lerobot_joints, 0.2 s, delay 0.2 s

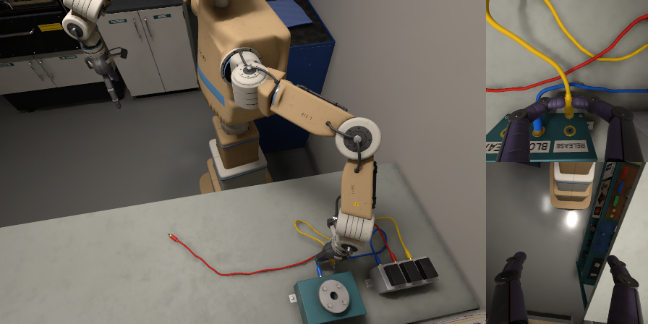R joints 121 -13 -109 59 -85 39 69, 409 -29 330, 0 0 -100, 0 100 0, 126, tips 0 -74 146, 0 74 147. L joints 87 130 -134 77 -45 12 33, -115 671 38, -1 -1 -100, -99 13 1, 6, tips 0 14 129, 0 -9 130. Torso joints 651. Base. Camera 202 796 941, -16 -53 -83, -95 32 -3
{"right_j1.pos": 120.8, "right_j2.pos": -13.0, "right_j3.pos": -108.6, "right_j4.pos": 59.3, "right_j5.pos": -84.5, "right_j6.pos": 38.6, "right_j7.pos": 69.1, "right_grip.pos": 100, "right_thumb_x.pos": 0.0, "right_thumb_y.pos": -74.4, "right_thumb_z.pos": 146.1, "right_index_x.pos": 0.0, "right_index_y.pos": 73.6, "right_index_z.pos": 146.7, "left_j1.pos": 86.6, "left_j2.pos": 129.9, "left_j3.pos": -133.7, "left_j4.pos": 76.5, "left_j5.pos": -45.2, "left_j6.pos": 11.8, "left_j7.pos": 33.5, "left_grip.pos": 5, "left_thumb_x.pos": 0.0, "left_thumb_y.pos": 14.0, "left_thumb_z.pos": 128.8, "left_index_x.pos": 0.0, "left_index_y.pos": -9.0, "left_index_z.pos": 129.8, "t1.pos": 651.2, "forward.pos": 0.0, "left.pos": 0.0, "turn_left.pos": 0.0}

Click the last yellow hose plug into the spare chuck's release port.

{"right_j1.pos": 120.8, "right_j2.pos": -13.0, "right_j3.pos": -108.6, "right_j4.pos": 59.2, "right_j5.pos": -84.5, "right_j6.pos": 38.6, "right_j7.pos": 69.1, "right_grip.pos": 100, "right_thumb_x.pos": 0.0, "right_thumb_y.pos": -74.4, "right_thumb_z.pos": 146.1, "right_index_x.pos": 0.0, "right_index_y.pos": 73.6, "right_index_z.pos": 146.8, "left_j1.pos": 87.1, "left_j2.pos": 130.2, "left_j3.pos": -134.3, "left_j4.pos": 75.6, "left_j5.pos": -42.5, "left_j6.pos": 11.1, "left_j7.pos": 30.9, "left_grip.pos": 0, "left_thumb_x.pos": 0.0, "left_thumb_y.pos": 0.0, "left_thumb_z.pos": 120.4, "left_index_x.pos": 0.0, "left_index_y.pos": 12.6, "left_index_z.pos": 115.1, "t1.pos": 651.2, "forward.pos": 0.0, "left.pos": 0.0, "turn_left.pos": 0.0}
